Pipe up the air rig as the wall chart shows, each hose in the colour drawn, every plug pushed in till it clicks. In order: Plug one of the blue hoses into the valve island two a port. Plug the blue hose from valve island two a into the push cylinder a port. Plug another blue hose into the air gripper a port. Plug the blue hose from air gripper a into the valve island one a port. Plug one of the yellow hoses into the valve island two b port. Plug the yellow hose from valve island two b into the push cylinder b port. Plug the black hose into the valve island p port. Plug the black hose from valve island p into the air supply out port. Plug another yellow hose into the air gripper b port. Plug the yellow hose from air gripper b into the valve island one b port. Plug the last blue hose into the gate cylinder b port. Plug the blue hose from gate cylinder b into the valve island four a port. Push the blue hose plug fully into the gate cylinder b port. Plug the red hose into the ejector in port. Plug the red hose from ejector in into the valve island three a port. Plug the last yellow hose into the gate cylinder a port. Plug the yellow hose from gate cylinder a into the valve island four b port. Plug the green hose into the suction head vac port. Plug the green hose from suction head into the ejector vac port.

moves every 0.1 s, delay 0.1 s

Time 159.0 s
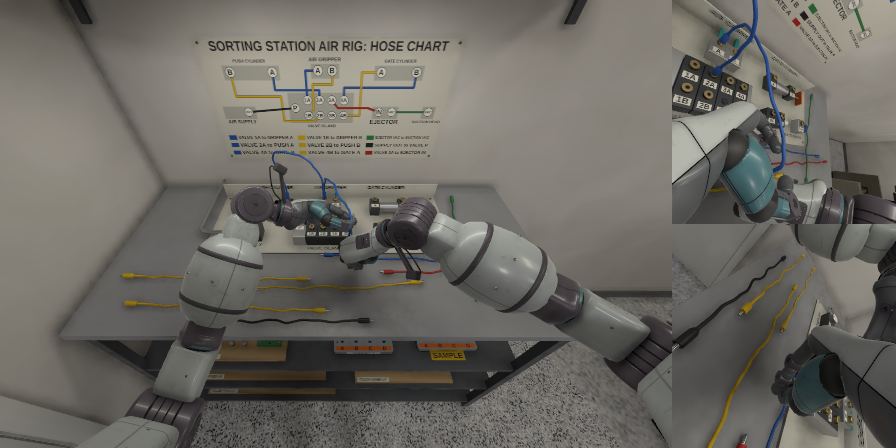C545 R517654361512592538401511507000t519556651i533559653m508567655e630616282 L512623365592516465481441421022t524471633i525413635m509446593e422654267 E500545

Li501505500
Lt500498500i501505500
Li501505500
Lt500498500i500504500
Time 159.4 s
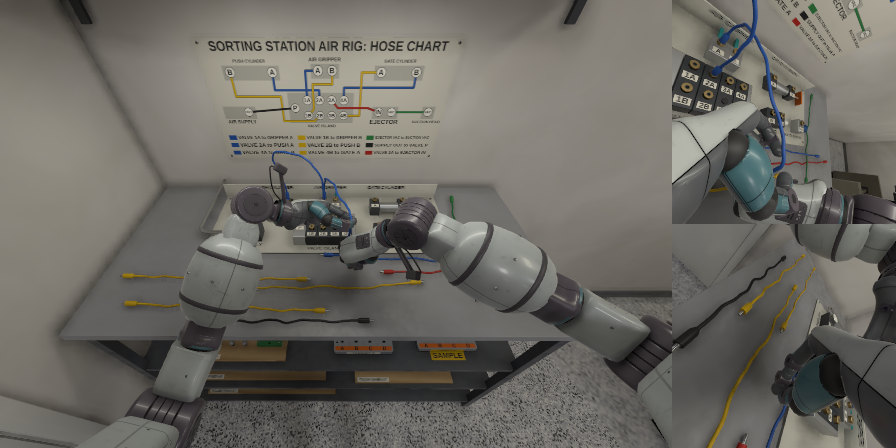C545 R517654361512592538401511507000t519556651i533559653m508567655e630616282 L512623365592516465481441421014t524467633i526419635m509446593e422654267 E500545

Lt500497500i500504500
Lt500496500i500504500
Li501504500
Lt500497500i501504500
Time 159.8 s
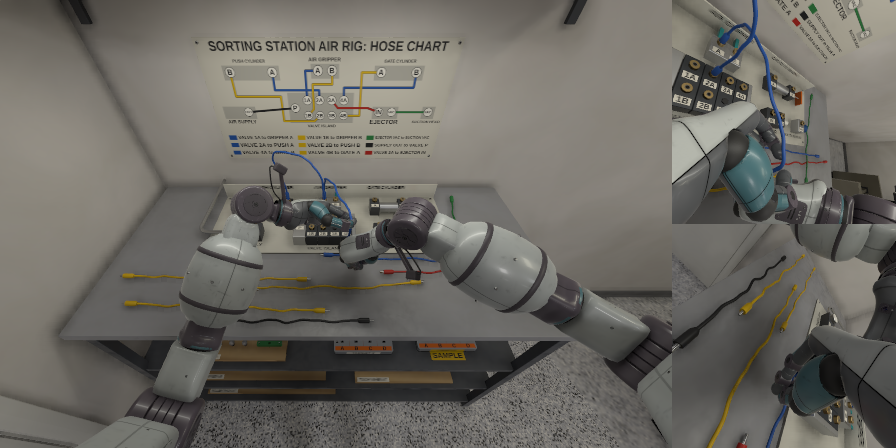C545 R517654361512592538401511507000t519556651i533559653m508567655e630616282 L512623365592516465481441421008t524463633i526424635m509446593e422654267 E500545

Lt500497500i501504501
Lt500496500i500504501
Lt500496500i500505500
Lt500496500i500506500
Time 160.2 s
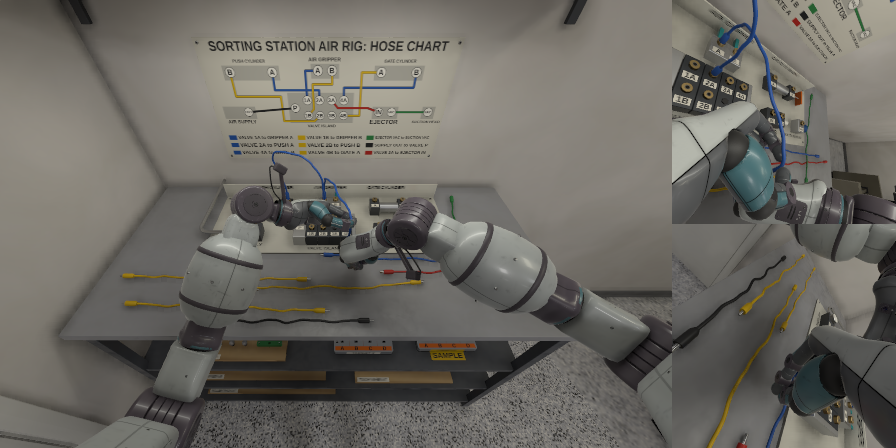C545 R517654361512592538401511507000t519556651i533559653m508567655e630616282 L512623365592516465481441421002t524459633i527429636m509446593e422654267 E500545

Lt500496500i501506500
Lt500495499i501505499
Lt500494499i501506498
Lt501494497i501505497m500500499
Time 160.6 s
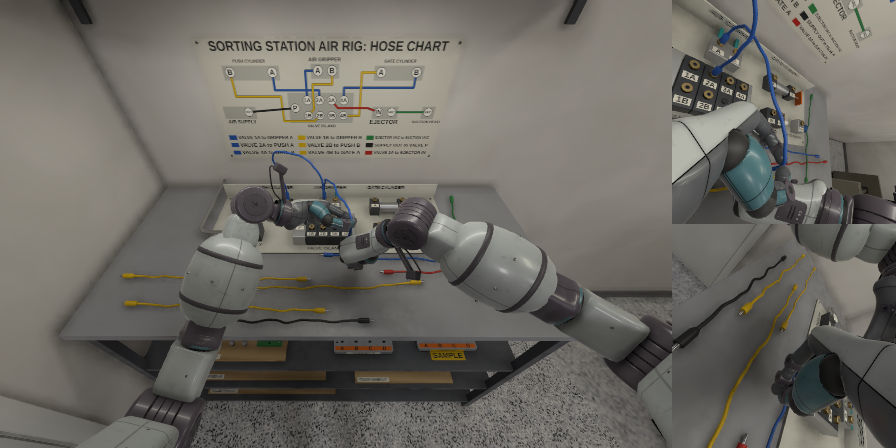C545 R517655361513592538401511507000t519556651i533559653m508567655e630616282 L512623365592516465481441422000t524457635i528434636m509446593e422654267 E500545

Lt502486493i503513492m500500496
Lt503478487i504520486
Lt503476486i505522485m500500496
Lm500500496
Lm500500496
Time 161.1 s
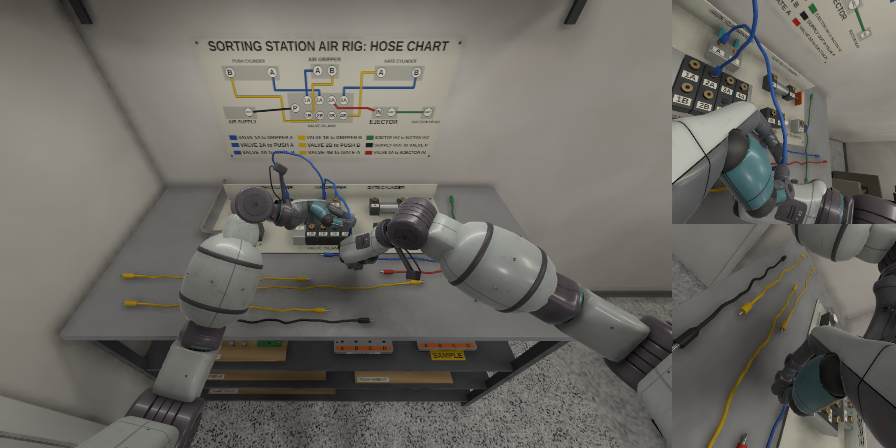C545 R517655361513592538401511507000t519556651i533559653m508567655e630616282 L512623365592516465481441422000t524456633i528435635m509445589e422654267 E500545

Lm500500496
Lm500500496
Lm500500496
Lm500500496
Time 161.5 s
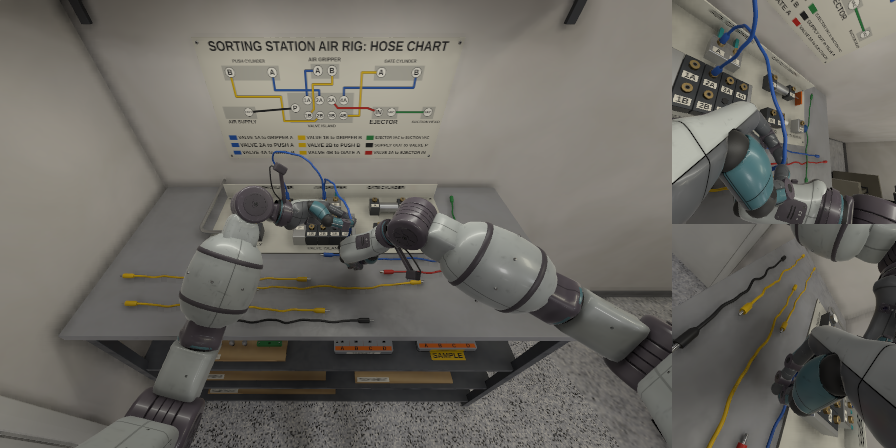C545 R517655361513592538401511507000t519556651i533559653m508567655e630616282 L512623365592516465481441422000t524456633i528435635m509445583e422654267 E500545

Lm500500497
Lm500499497
hold
hold
hold
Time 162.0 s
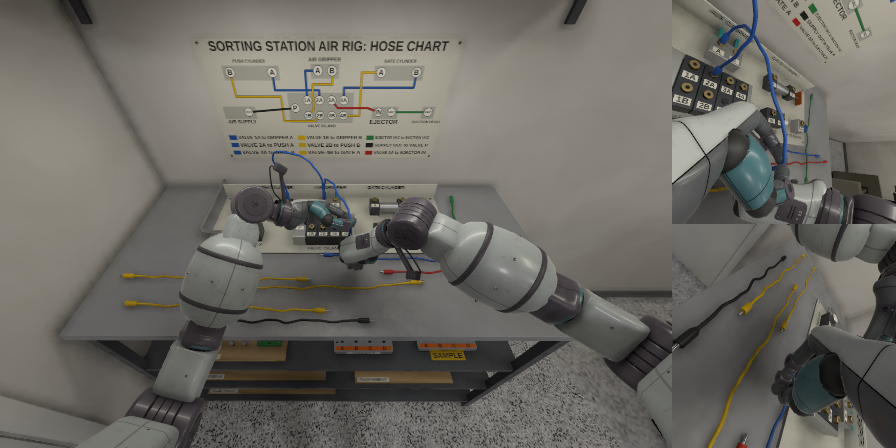C545 R517655361513592538401511507000t519556651i533559653m508567655e630616282 L512623365592516465481441422000t524456633i528435635m509444579e422654267 E500545

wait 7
Rt503494501i501504501m501504500
Rt502488503i500504501
Rt502487503m501504500
Rt501487503i500504501m501508503
Rt499488502i501504501m501508503
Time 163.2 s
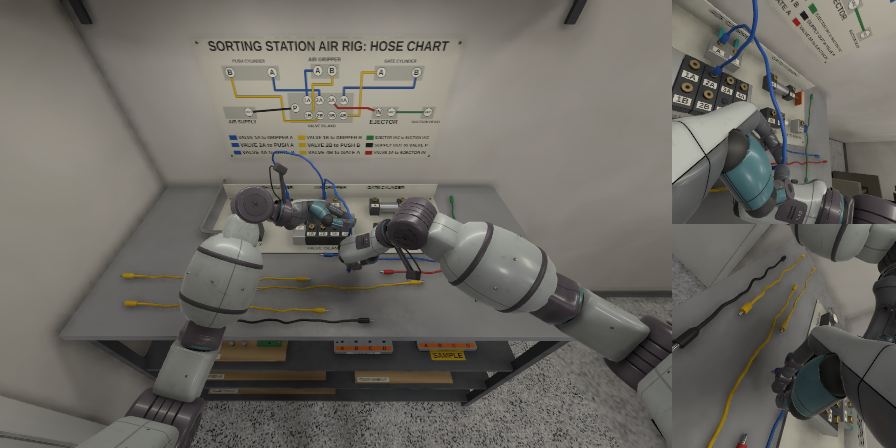C545 R517654361512592538401511507000t520546653i533563654m509571655e630616282 L512623365592516465481441422000t524455633i528435635m509444579e422654267 E500545

Rt498488501i501504501m501508503
Rt498489501i500504501m500508503
Rt498490500i499504500m498508502
Rt498490500i499504500m498508502
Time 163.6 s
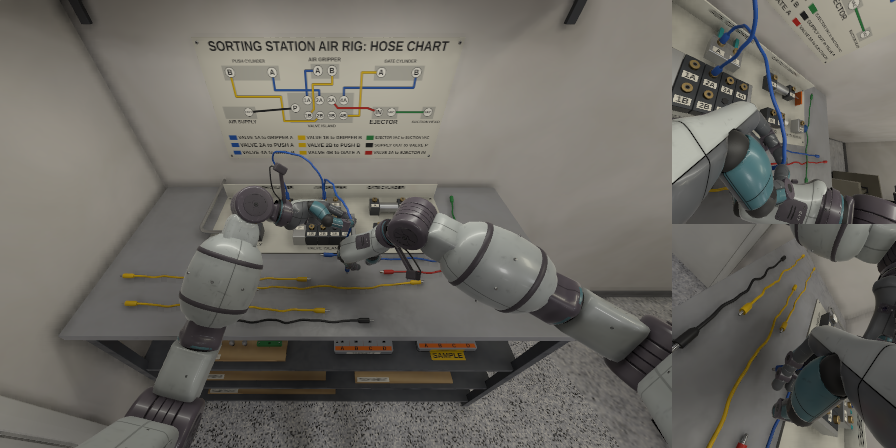C545 R517654361512592538401511507021t519532655i534567655m510581659e630616282 L512623365592516465481441422000t524455633i528435635m509444579e422654267 E500545

Rt499491500i499504500m498509502
Rt499491499i499504500m498509501
Rt499492499i499503500m498509501
Rt499492499i499502500m499509501
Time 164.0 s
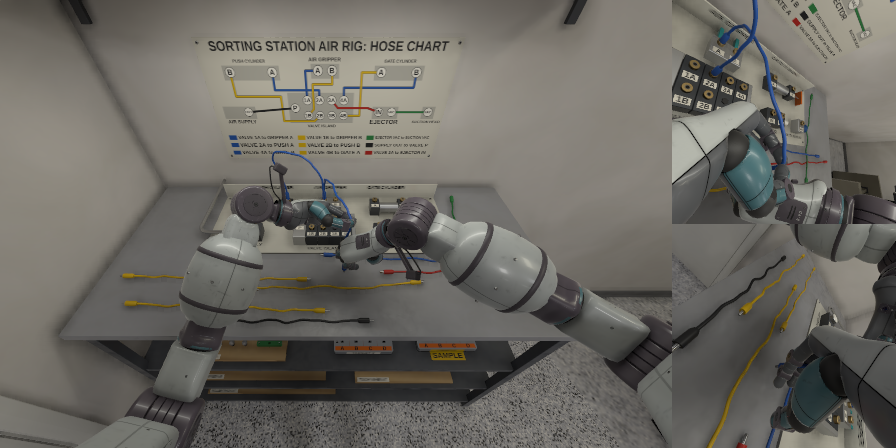C545 R517654361512592538401511507040t517521655i533572655m508592662e630616282 L512623365592516465481441422000t524455633i528435635m509444579e422654267 E500545

Rt498491499i498501500m500509501
R500499489t499492499m500509501
R499498474m500509501
R499498462t500498499i499500500m500509500
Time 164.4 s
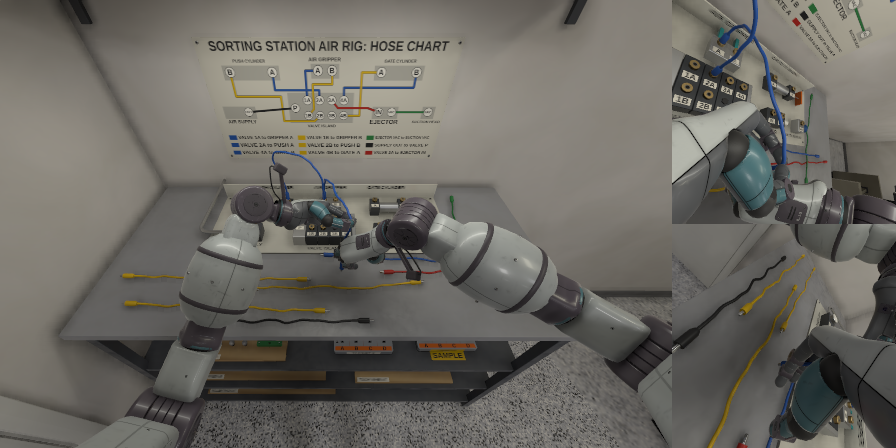C545 R517654360512592538401511507057t515511654i531574655m507603663e631616281 L512623365592516465481441422000t524455633i528435635m509444579e422654266 E500545

R499497457m500509500
R499497461m500509500
R499498468t500501500m500509500
R499500480m500509499
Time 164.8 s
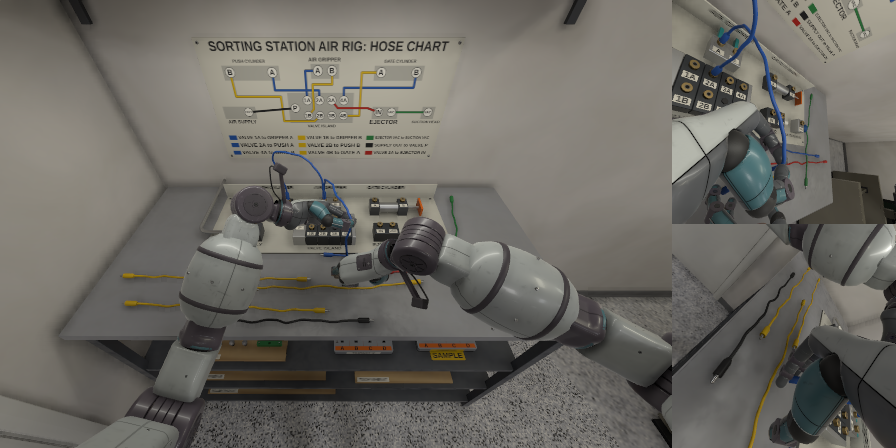C545 R517653344512592538401510507065t515509653i530574655m507615663e635616275 L512623365592516465481441421000t524455633i528435635m509444579e422654267 E500545

Rm500509499
Rm500508499
Rm500508499
Rm500506498
